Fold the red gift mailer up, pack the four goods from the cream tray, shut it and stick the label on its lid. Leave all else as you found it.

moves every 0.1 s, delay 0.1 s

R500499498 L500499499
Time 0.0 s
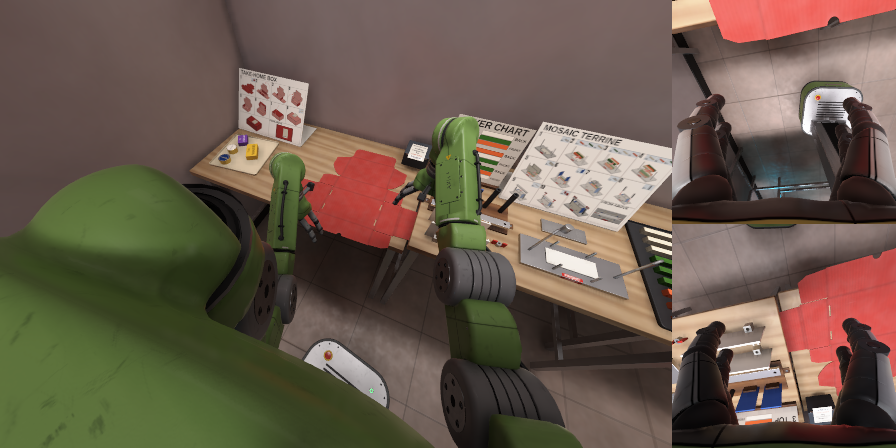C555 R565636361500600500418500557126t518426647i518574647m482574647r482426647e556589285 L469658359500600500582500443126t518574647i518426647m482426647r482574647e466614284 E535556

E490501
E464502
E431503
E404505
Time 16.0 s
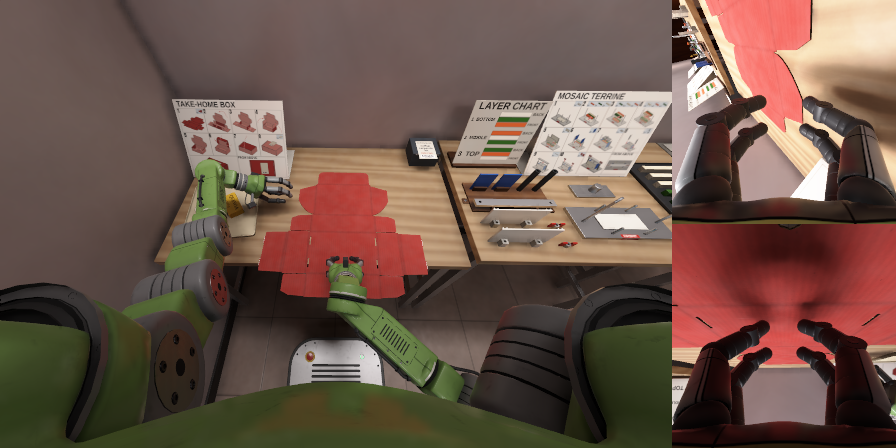C557 R506669321502577563400501502030t518477647i518523647m482523647r482477647e565629233 L452663391581557516441579516039t519528646i518472647m482472647r482528647e427608311 E500557

hold
hold
hold
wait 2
R502500499 L502499498
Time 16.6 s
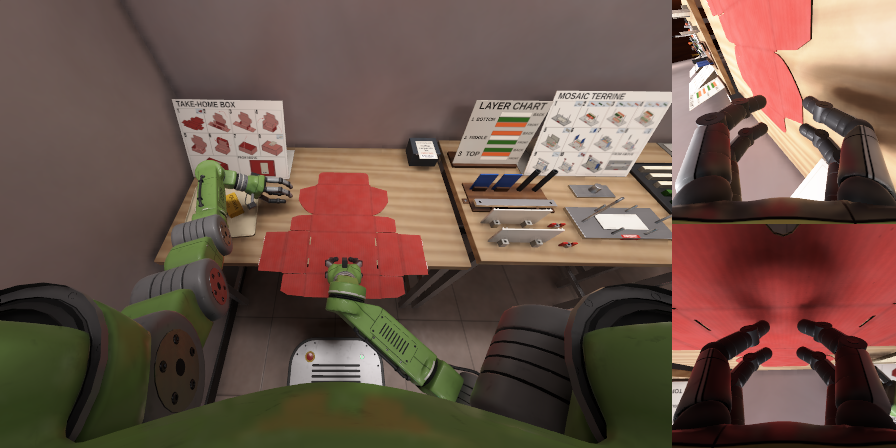C557 R506669321501578562400500502030t518477647i518523647m482523647r482477647e564629234 L452663391581556516442580516039t519528646i518472647m482472647r482528647e426608311 E500557

hold
hold
L501498499
hold
R500501499
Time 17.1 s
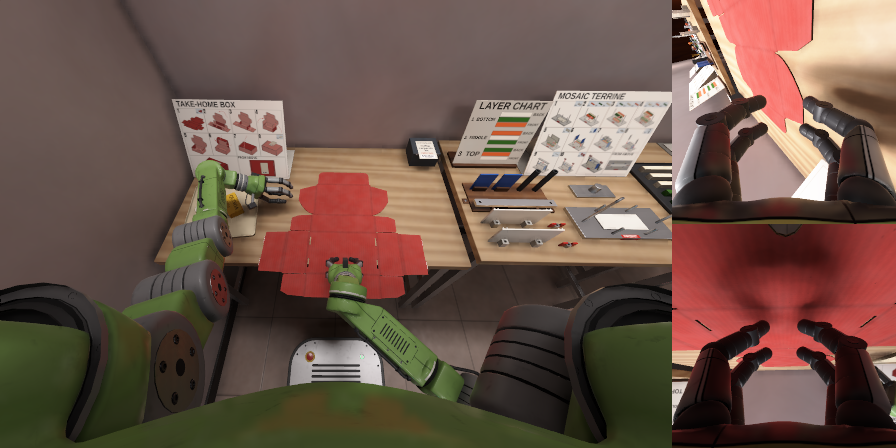C557 R506670321501578562400500502030t518477647i518523647m482523647r482477647e565629233 L452663391581556516442580516039t519528646i518472647m482472647r482528647e427608311 E500557

R499507498
R498512498500501500500
R498511498
R500508498
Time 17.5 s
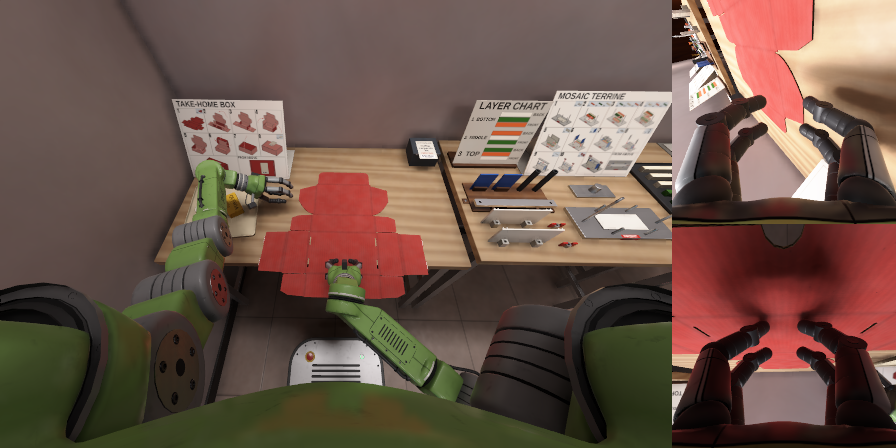C557 R505672321501578562400500503030t518477647i518523647m482523647r482477647e564630234 L452663391581556516442580516039t519528646i518472647m482472647r482528647e427608311 E500557

R501507498
hold
hold
hold
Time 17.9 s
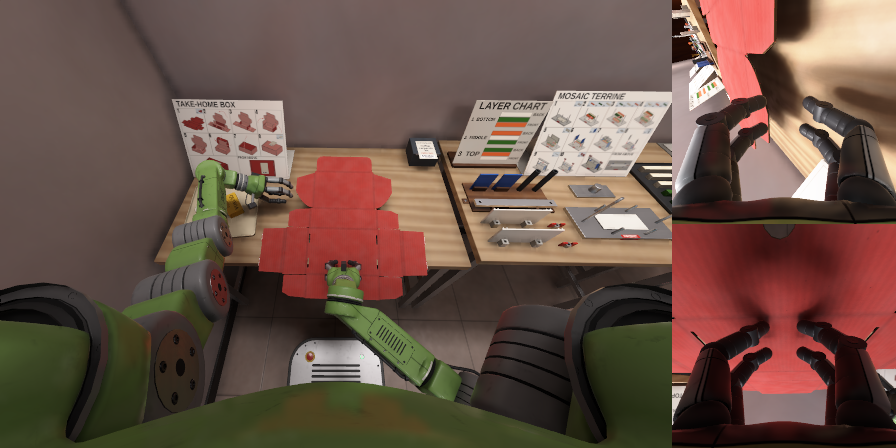C557 R505674321502578562400500503030t518477647i518522646m482523647r482477647e565630234 L452663391581556516442580516039t519528646i518472647m482472647r482528647e427608311 E500557

Ri500502501
Rt501501500 Li500501500m500501500r500499500
L507500500t500495500i500505500m500505500r500495500
Rt501501499 L516501501500501501500
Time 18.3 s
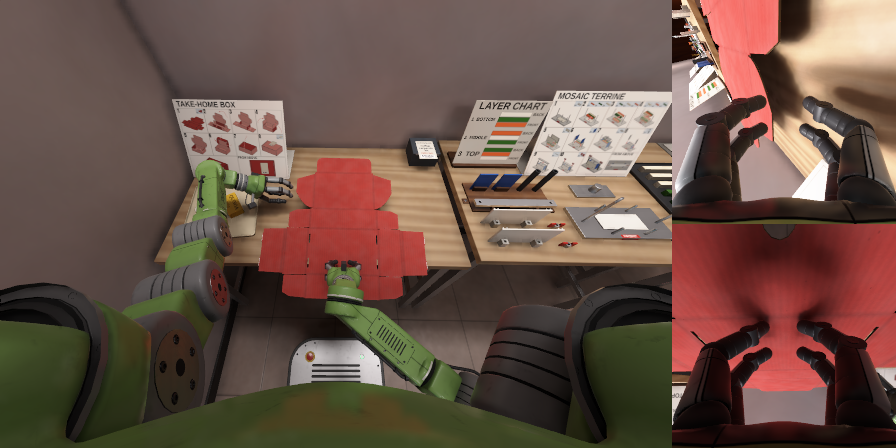C557 R505674321502578562400500503030t518477647i518522646m482523647r482477647e565630234 L452663391581556516442580516039t519528646i518473647m482473647r482527647e427608311 E500557

L520500500i500505500m500505500r500495500
L519498499500501500500t500495500i500505500m500505500r500495500
L518498498i500505500m500505500r500495500
Rt499499501i500503501 L516498499t500496500i500505500m500505500r500495500
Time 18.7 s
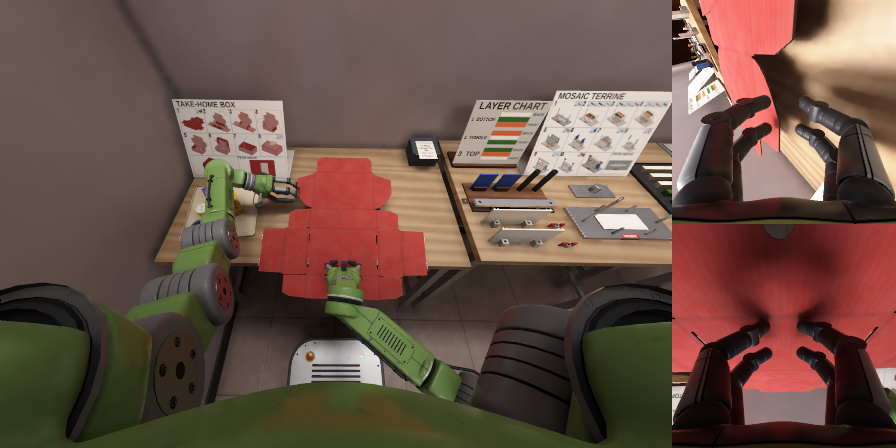C557 R505674321501578562400499503028t519478646i518522646m482523647r482477647e564630234 L459664391581556515442579517028t519523646i518478647m482478647r482522647e431610310 E500557

L516498498t500496500i500505500m500505500r500495500
L515498498t500496500i500505500m500505500r500495500
L511498499t500496500i500505500m500505500r500495500
L506498499t500496500i500505500m500505500r500495500
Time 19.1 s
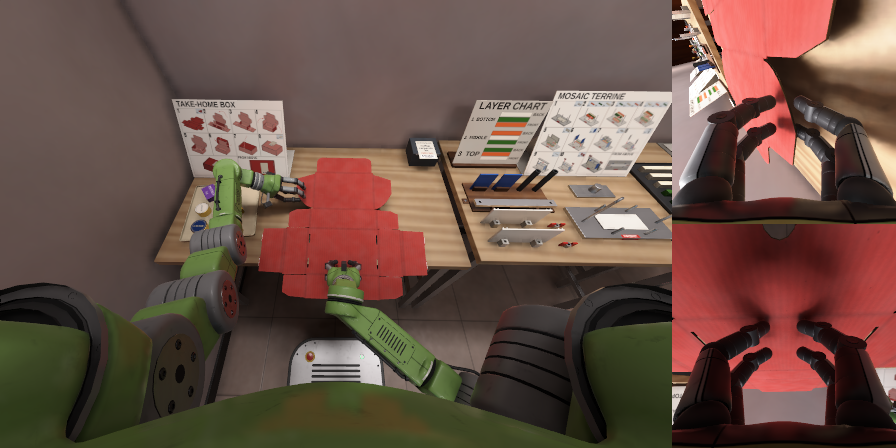C557 R505674321501578562400499503029t518477647i518522647m482523647r482477647e565630234 L466663391581556515442579517017t519517646i518484647m482484647r482516647e434613308 E500557

Lt500496500i500505500m500505500r500494500
Ri500503501 Lt500496500i500506500m500506500r500494500
Rt501500500 Lt500496500i500506500m500506500r500494500
Ri500504501 Lt500496500i500501499m500506499r500499499
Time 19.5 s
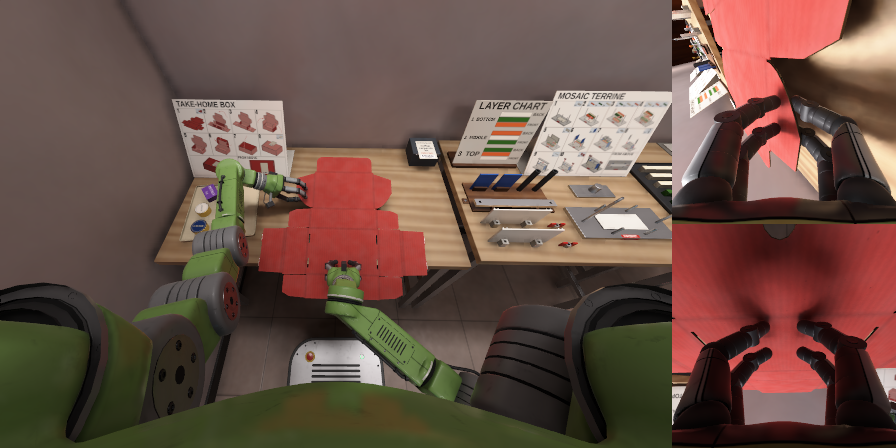C557 R505674321501578562400499503029t518477647i518522647m482523647r482477647e565630234 L468663391581556515442580517008t519512646i518489647m482489647r482511647e435614308 E500557

Lt500499499i500504498m500503498r500495498
Rt500499500 Lt500494497i500512495m500510495r500488494
Lt500490495i500519492m500517492r500480491
Lt500488494i500521490m500520490r500478489
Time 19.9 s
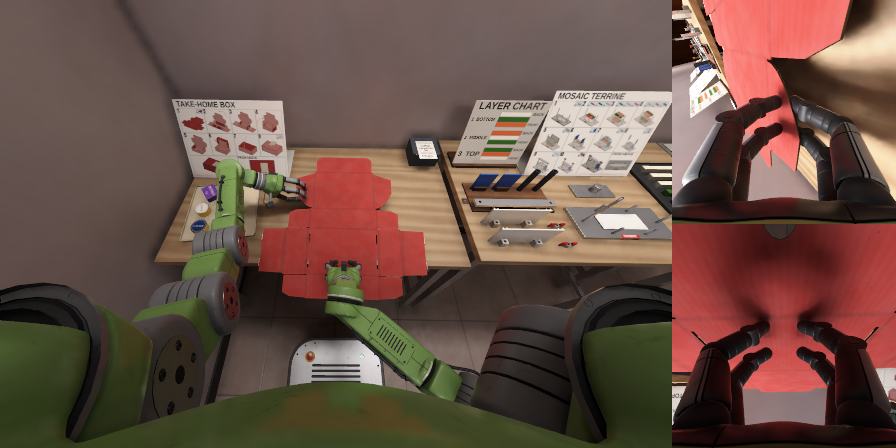C557 R505674321501578562400500503029t519477647i518523647m482523647r482477647e564630234 L468663391581556515442580517004t519510646i518490647m482492647r482510647e435614308 E500557

Rt500499500 Lm500518491
hold
hold
R500494504503500499500 L499503499501500499500
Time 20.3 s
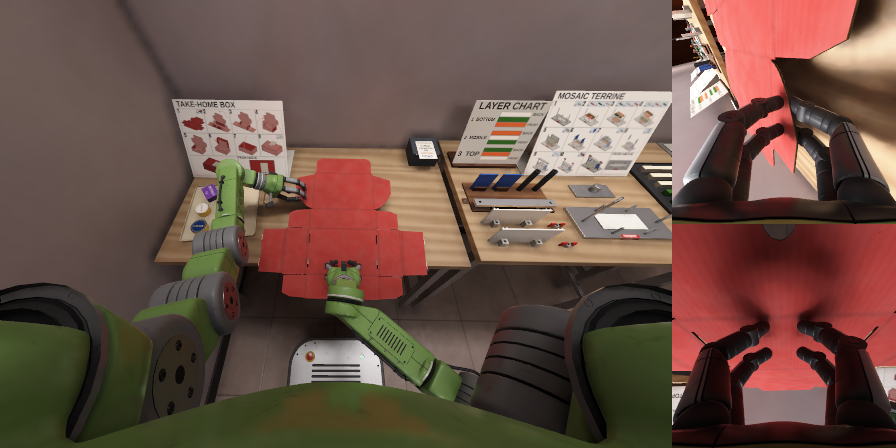C557 R505674321501578562400499503030t519477646i518523646m482523647r482477647e564630234 L468663391582556515442580517000t519508645i518492646m482494646r482509647e435614308 E500557

R500488510506500499500i500504501 L499507499502500498500
R500490519511499500500i500501500 L499508499503500497500
R501498524515499500500i500498499 L499507498503500497500
R501508519513500500500i500497499 L500507498503500498500
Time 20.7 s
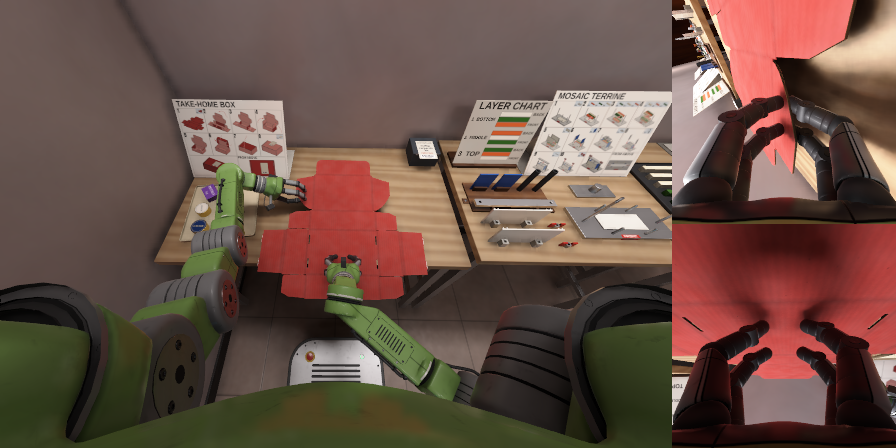C557 R505671326501573569400500502033t519477646i518526647m482523647r482477647e564631234 L467665391583553516445581519000t519508645i518492646m482494646r482509647e434614308 E500557

R501515510508500500500 L500505497505500498500
R501513503 L500493492514501496500
R502512501t500500501i500500501 L500480486523502495500
Rt501502500i500498500m500496499r500504499 L500475481526504495500
